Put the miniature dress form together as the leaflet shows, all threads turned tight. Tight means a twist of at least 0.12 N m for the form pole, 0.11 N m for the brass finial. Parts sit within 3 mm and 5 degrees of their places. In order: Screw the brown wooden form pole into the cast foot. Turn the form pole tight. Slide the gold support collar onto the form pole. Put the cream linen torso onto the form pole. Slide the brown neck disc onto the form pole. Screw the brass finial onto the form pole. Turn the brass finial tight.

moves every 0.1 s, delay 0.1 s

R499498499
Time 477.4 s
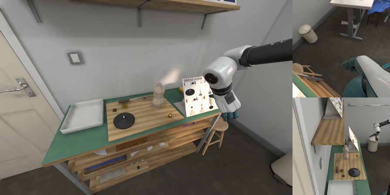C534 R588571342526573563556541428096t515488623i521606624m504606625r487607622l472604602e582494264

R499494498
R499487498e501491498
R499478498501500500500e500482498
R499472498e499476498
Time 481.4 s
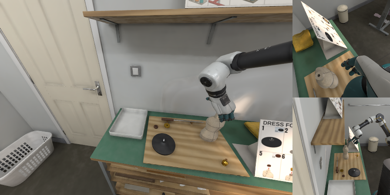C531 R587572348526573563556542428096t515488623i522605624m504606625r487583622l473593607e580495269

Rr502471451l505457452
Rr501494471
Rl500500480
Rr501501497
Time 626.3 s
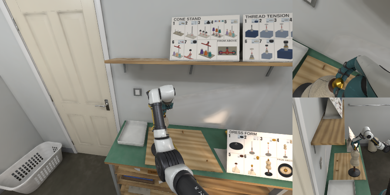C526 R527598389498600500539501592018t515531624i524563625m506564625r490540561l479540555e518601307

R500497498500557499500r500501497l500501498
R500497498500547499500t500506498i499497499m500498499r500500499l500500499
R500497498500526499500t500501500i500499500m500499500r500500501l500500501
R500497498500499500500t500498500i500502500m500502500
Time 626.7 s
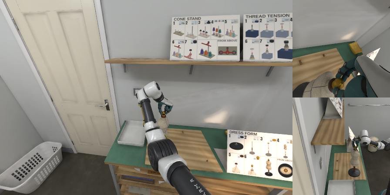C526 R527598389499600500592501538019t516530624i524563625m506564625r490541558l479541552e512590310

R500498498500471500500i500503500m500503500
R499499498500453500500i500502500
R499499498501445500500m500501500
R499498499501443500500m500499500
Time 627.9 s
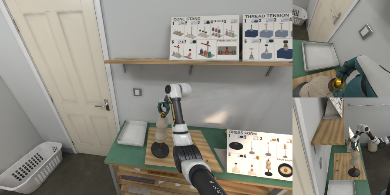C526 R527598389501600500438501578024t516527624i524567625m506566625r490540561l478540555e539598312

R499498498500469501500m500496501
R499498498499496501500l500500503
R499498498499525500500t500503499i500500499m500500499r499500500l500500501
R499499498500546500500t501507498i500498499m500499498r500500497l501501498
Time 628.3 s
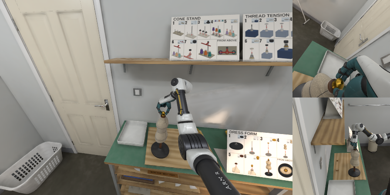C526 R527598388500600500406500533021t515528624i524564626m506564626r490540566l478539559e543589316

R499499498501556500500t502510497i499496498m500497497
R499498498500558500500m500496498r500500497
R498498499500559500500t502509498i499494499m500495499r500500497l501500498
R498498499500559499500r500500497l500500498
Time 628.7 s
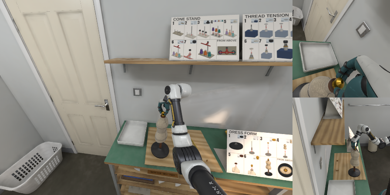C526 R527598389499600500451500587019t515531624i524565625m506565624r490540563l479540557e535602310

R499498498500558499500r500500497l500500498
R499498498499558499500r500500497l500500498
R499498499499559499500
R499498499499559498500i499494498r500501497l500501498
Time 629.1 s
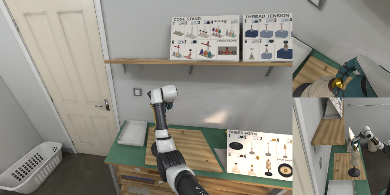C526 R527598389498600500531501595019t515530624i524564626m507564625r490540560l479540555e519602307

R499498499499558498500
R499497498500553498500t501507498i499496499m500497499l500500499
R499497498500534499500t500503500i500499500m500499500r500499501l500499500
Rt500499500i500501500m500501500l500499501
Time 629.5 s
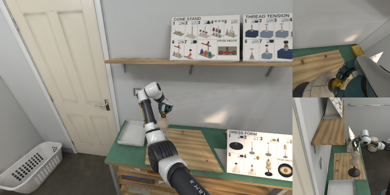C526 R527598389500600500590501543019t516530624i524564625m507564625r490541557l478541553e512591310

R500498498500503500500t500497500i500503500m500503500
hold
hold
hold
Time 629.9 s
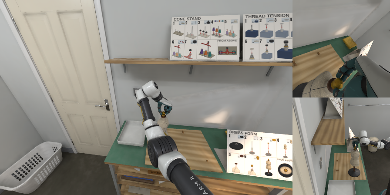C526 R527598388500600500595500531024t515527624i524566625m507566625r490540559l478540554e512588311

Ri500501500r500500501l501500501
R499498499500488500500r500500503l500500502
R499498499500468500500r500500503
R499498498500452501500l500500502
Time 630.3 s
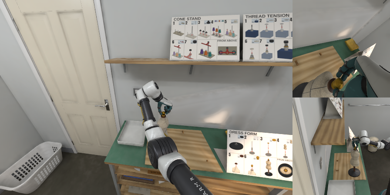C526 R527598389500600499591501542026t515527624i524568625m507567625r491539561l478540555e512589310

R500498497501445501500r500500502
R500498498501442500500r500500502l500500502
R500499499501441499500r500500502
R499498499500441500500r500500502l500500502
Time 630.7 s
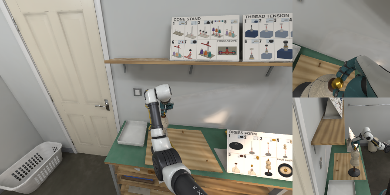C526 R527598389500600500534501594026t515527624i524568625m507567625r491539563l478540557e517601307

R499498499500441500500
R499498499500441500500r500501502l501499502
R499498499500441501500
R499498498499442501500
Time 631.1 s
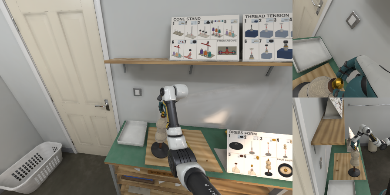C526 R527598389501600500453500588026t515527624i524568625m507567625r491540565l479539559e532602309

R499498498499441501500
R499498498500450501500t500504500i500495500m500496500
R499498498500472502500
R499498498500499501500m500496500
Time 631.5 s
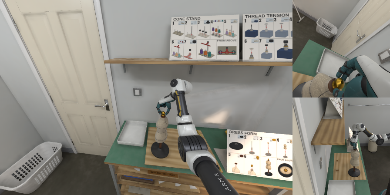C526 R526598389500600500406500533022t516528624i524566626m507565625r491540566l479539560e543590315

R499498498499528500500t500503499i499499499m500499499
R499499498500547500500t500508498i499498499m500498499r499500498l500501498
R499499498500556500500t501511497i499496499m499496498r499500497l501500497
R499498498500559500500t501510498i499496499m499495498
